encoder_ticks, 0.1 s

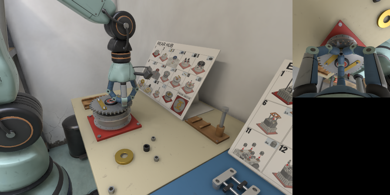R joints 1 -19 130 1 57 169, 265 -5 92, 0 1 -100, -99 -16 0, 9, tips 0 -13 132, 11 6 132, -11 6 132. Torso joints 126. Base. Camera 66 -462 345, 49 76 -42, 84 -54 1
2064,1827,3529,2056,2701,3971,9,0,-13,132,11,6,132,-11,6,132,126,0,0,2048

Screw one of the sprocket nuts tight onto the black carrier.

2058,1826,3528,2050,2702,3898,9,0,-15,132,11,7,132,-11,6,132,126,0,0,2048
